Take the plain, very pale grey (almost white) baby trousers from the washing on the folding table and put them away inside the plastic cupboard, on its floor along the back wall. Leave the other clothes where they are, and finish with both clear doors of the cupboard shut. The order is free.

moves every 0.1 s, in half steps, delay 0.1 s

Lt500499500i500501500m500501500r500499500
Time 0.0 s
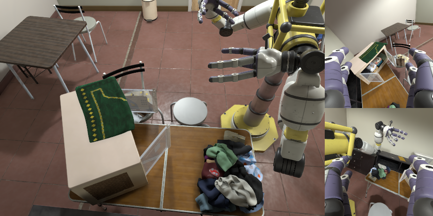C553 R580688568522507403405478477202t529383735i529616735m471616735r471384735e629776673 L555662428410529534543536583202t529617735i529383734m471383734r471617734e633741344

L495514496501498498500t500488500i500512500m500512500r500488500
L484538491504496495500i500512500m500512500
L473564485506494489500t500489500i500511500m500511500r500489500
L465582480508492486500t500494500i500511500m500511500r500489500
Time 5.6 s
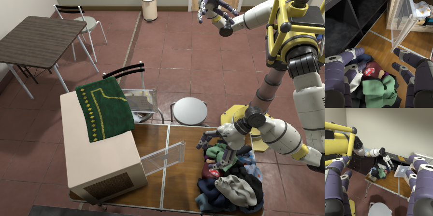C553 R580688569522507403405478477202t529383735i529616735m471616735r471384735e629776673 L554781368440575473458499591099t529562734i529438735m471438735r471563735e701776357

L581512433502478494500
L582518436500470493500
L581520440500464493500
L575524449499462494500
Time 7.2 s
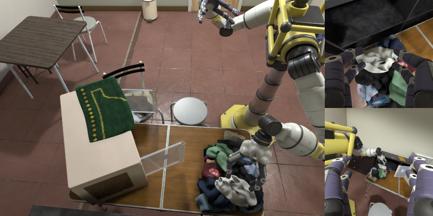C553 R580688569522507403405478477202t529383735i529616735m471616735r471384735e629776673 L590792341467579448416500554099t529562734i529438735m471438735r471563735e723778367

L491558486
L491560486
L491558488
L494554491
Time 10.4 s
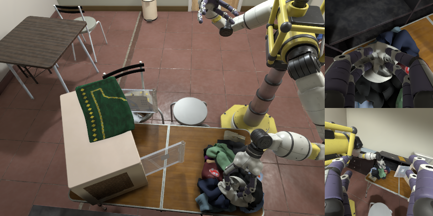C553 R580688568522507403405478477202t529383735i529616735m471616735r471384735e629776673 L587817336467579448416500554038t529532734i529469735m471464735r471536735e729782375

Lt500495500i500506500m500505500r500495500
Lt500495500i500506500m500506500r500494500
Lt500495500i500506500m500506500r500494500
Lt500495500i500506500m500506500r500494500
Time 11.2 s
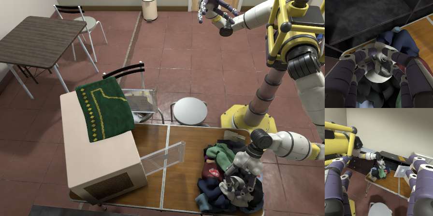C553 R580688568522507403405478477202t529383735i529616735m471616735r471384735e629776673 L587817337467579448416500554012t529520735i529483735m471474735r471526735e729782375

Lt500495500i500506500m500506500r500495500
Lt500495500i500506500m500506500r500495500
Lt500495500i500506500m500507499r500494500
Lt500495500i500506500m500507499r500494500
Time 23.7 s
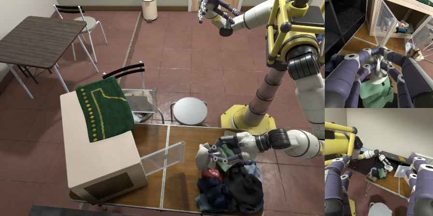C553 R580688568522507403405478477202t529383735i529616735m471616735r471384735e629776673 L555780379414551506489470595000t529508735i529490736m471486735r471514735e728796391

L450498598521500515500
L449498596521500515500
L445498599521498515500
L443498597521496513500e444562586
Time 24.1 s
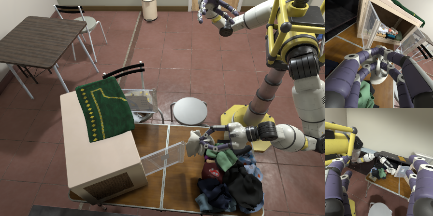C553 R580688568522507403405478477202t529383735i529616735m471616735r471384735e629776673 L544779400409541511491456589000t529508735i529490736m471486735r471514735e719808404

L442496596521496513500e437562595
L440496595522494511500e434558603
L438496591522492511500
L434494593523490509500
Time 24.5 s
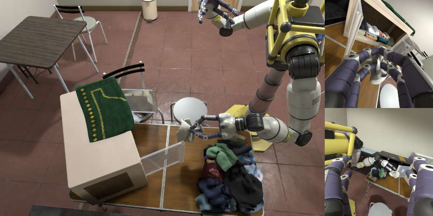C553 R580688568522507403405478477202t529383735i529616735m471616735r471384735e629776673 L532778419406531511491443582000t529508735i529490736m471486735r471514735e705820426

L432496589523488509500
L426498580526486509500
L418498571530486510500
L412498549534486510500
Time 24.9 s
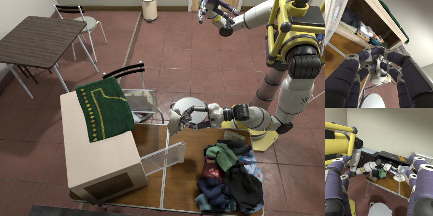C553 R580688568522507403405478477202t529383735i529616735m471616735r471384735e629776673 L516776436403523507488428569000t529509735i529490736m471486735r471514735e689827456

L410502528534484510500
L409504505536484509500e422496589
L410506491536484509500e423492568
L411506472536484509500
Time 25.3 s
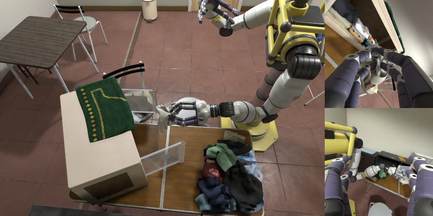C553 R580688569522507403405478477202t529383735i529616735m471616735r471384735e629776673 L499776439401516502487414550000t529509735i529490736m471486735r471514735e676827472

L412508465536484509500
L414508462534484508500
L414508459535484506500
L417508461535484506500
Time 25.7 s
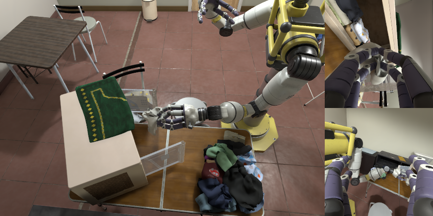C553 R580688568522507403405478477202t529383735i529616735m471616735r471384735e629776673 L480777432401510497490404525000t529508735i529490736m471486735r471514735e658824481

L420508464532484507500
L434508469526484505500
L451506476520488503500
L478504486512492501500
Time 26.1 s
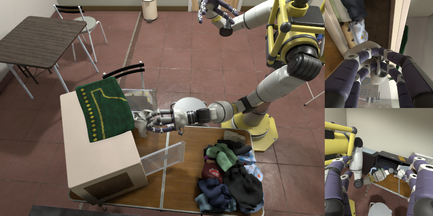C553 R580688568522507403405478477202t529383735i529616735m471616735r471384735e629776673 L463777425401506490493400501000t529509735i529490736m471486735r471514735e639818490

L493504492
hold
hold
hold
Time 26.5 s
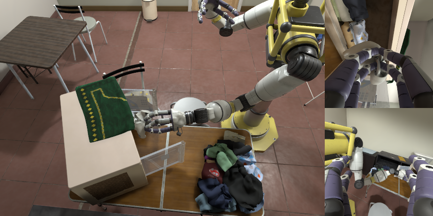C553 R580688568522507403405478477202t529383735i529616735m471616735r471384735e629776673 L462778424401507488494400499000t529508735i529490736m471486735r471514735e638817492

hold
L502502497
hold
L502502497
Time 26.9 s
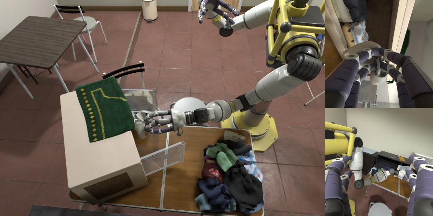C553 R580688568522507403405478477202t529383735i529616735m471616735r471384735e629776673 L462778423401507488493400499000t529508735i529490736m471486735r471514735e638817492

hold
hold
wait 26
L485504477500498503500
L470508453499494504500
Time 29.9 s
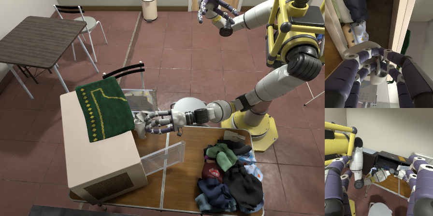C553 R580688569522507403405478477202t529383735i529616735m471616735r471384735e629776673 L462778422401506487494400499000t529509735i529490736m471486735r471514735e638817490

L456514435498494506500
L450516436500492507500
L442514437500492507500
L436514448501490506500
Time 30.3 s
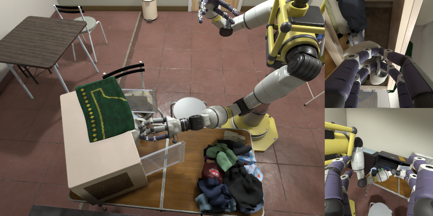C553 R580688568522507403405478477202t529383735i529616735m471616735r471384735e629776673 L451781409402501483499400500000t529508735i529490736m471486735r471514735e630817480

L432512455499490504500
L430514463499490504500e438472497
L429510465499490504500e431464506
L428510469500492503500
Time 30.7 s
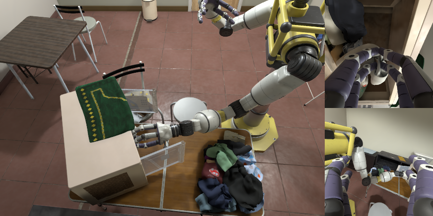C553 R580688568522507403405478477202t529383735i529616735m471616735r471384735e629776673 L436783399403497477503400501000t529509735i529490736m471486735r471514735e619813475

L430506471500494500500e432464495
L430504473501494498500e428458504
L431498476e428456499
L429498478e433456486
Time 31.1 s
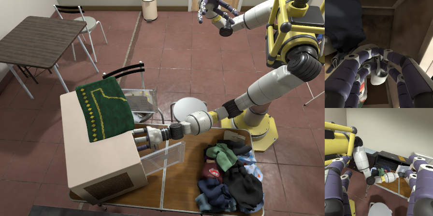C553 R580688568522507403405478477202t529383735i529616735m471616735r471384735e629776673 L423784394404495474504400501000t529508735i529490736m471486734r471514735e609808471

L430500473501496496500e438456477
L431500476e441458472
L431498476e440456466
L432500477500498497500e443454463
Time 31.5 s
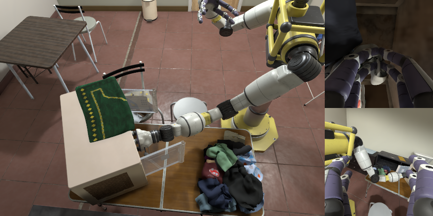C553 R580688569522507403405478477202t529383735i529616735m471616735r471384735e629776673 L407784388404496472503400501000t529508735i529490736m471486735r471514735e594798462

L435500477495498494500
L440504481487502488500
L445506480479504482500e447446474
L450510480472504477500
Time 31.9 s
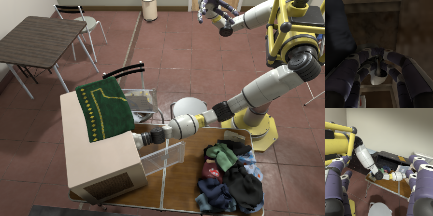C553 R580688568522507403405478477202t529383735i529616735m471616735r471384735e629776673 L394785383404500472497401511000t529508735i529490736m471486735r471514735e584788452

L455508487469504477500
L462508487468504479500e459452488
L474510491467506481500
L485508497466506482500
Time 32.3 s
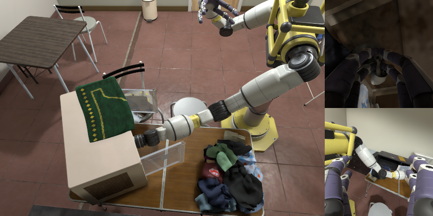C553 R580688568522507403405478477202t529383735i529616735m471616735r471384735e629776673 L387787380404506473486406531000t529508735i529490736m471486735r471514735e577781448

L492508497465506484500e490488493
L492506497463506486500e492488491
L492508497463506486500e495492484
L494510498465506487500e496492485
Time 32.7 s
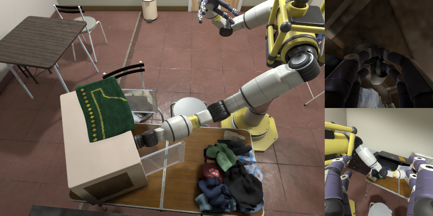C553 R580688568522507403405478477202t529383735i529616735m471616735r471384735e629776673 L384789380404510475477422558000t529508735i529490736m471486735r471514735e575777444

L494510498463506486500e496492489
L493508500463506486500e495492486
L494508495463506486500e495492486
L494508495465506487500e493488490
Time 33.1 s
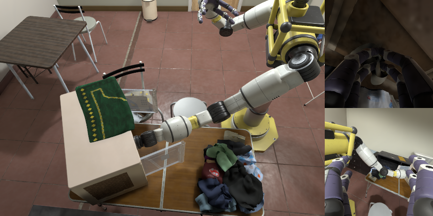C553 R580688568522507403405478477202t529383735i529616735m471616735r471384735e629776673 L383791379404514476472443577000t529508735i529490736m471486735r471514735e574776441

L494508498467506488500e493488492
L493506500468506486500e494488495
L494506498474504488500e493490500
L497504498480504493500t500471484i500543475m500540479r500461479
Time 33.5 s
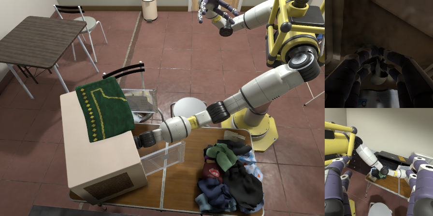C553 R580688568522507403405478477202t529383735i529616735m471616735r471384735e629776673 L382793379404517476471465589000t529508735i529490736m471486735r471514735e572773440

L500502500490502497500t500486491i500526485m500524487r500476487e497496500
Lt500514498i500492496m500493497r500507497
L499500502t500529500i500474498m500472500r500529500
Lt500525500i500471500m500467501r500533501
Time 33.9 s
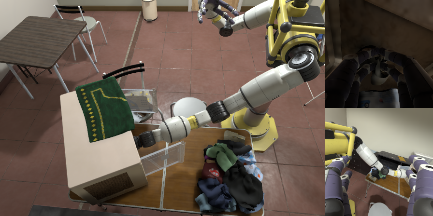C553 R580688569522507403405478477202t529383735i529616735m471616735r471384735e629776673 L382793379404517476472470591010t529520733i529485732m471479732r471521732e572773440

Lt500525501i500469503m500467502r500529502
Li500483501m500478500r500511500
Lm500487499r500501500
Lm500494499
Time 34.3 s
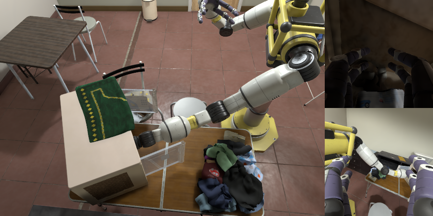C553 R580688568522507403405478477202t529383735i529616735m471616735r471384735e629776673 L381793379404517476472469591064t529545735i529456735m471445734r471547734e572773440

Lm500499500
Lm500503500
Lm500505500
Lm500507500
Lm500507500
Lm500506501
